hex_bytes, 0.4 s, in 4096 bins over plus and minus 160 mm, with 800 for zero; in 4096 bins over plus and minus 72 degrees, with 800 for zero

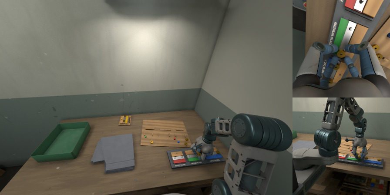R 387 716 390, 0 100 0, 33 0 94, 33, tips 0 -26 157, 27 0 157, 0 26 157, -26 0 157. Base. Camera 773, 0 52 85, 100 0 0

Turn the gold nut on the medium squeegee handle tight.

7FC7FA8008027F428ECB2800800800800800800800800800800800800800800800
